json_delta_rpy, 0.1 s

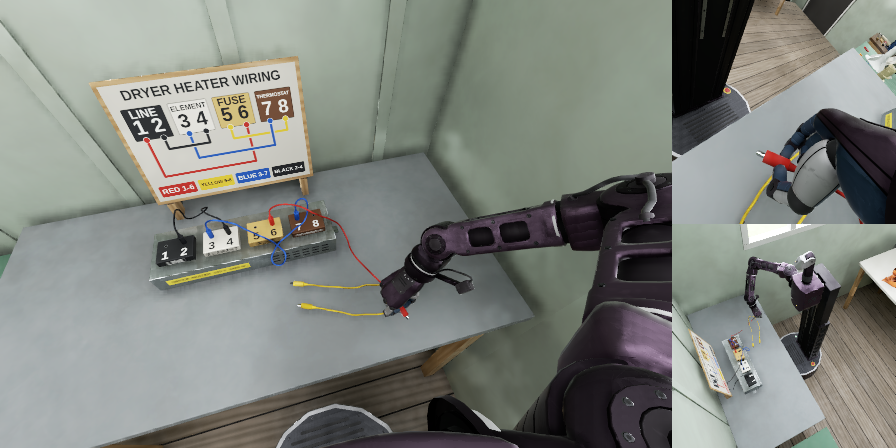R 325 -223 888, -2 -14 -99, -22 97 -13, 3, tips 15 27 90, 15 48 92, 6 38 53, -8 36 47, -19 36 43. Base. Head -15 53. Camera 122 -30 1522, 58 -15 -80, -26 -97 -1

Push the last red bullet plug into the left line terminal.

{"arm": {"position": {"x": 0.1, "y": 1.2, "z": 0.3}, "grip": 0.00}, "base": {"forward": 0.0, "left": 19.4, "turn_left": 0.0}}
